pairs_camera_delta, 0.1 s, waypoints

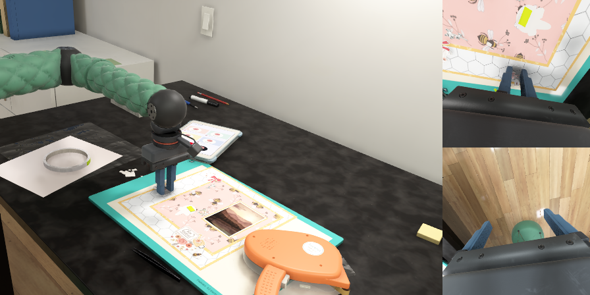R -341 308 293, -8 90 44, -70 26 -66, 110. L -138 99 1093, -8 90 43, -73 25 -64, 18. Camera 603, 8 -90 -44

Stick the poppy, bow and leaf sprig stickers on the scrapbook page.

R: position x=+0 y=+0 z=+0 rotation rx=+0.0 ry=+0.0 rz=-0.1 | L: position x=+0 y=-3 z=-1 rotation rx=+0.1 ry=-0.5 rz=-0.3 grip=-1
